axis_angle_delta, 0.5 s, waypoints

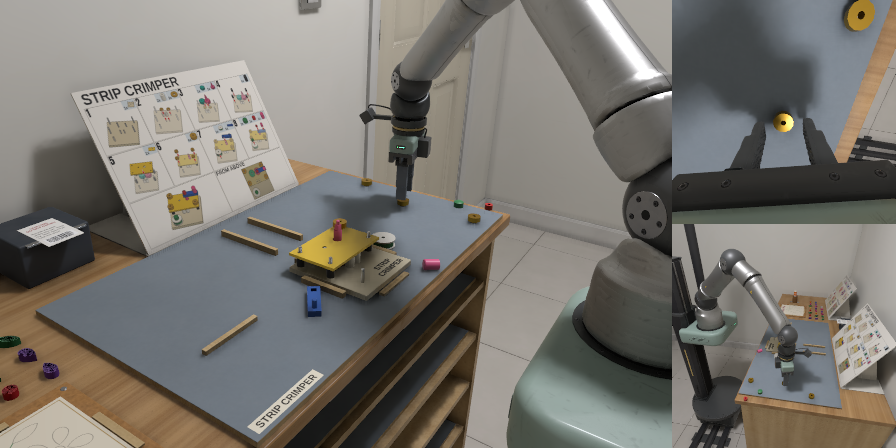R 538 -321 45, 0 0 -100, 27 -96 0, 41. Base. Camera 23 670 486, 51 -74 -43, -82 -57 1

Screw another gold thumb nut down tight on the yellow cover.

position: 0.0 0.0 -1.9; rotation: -0.28 -0.31 -0.91 0.3
base: 0.0 0.0 0.0
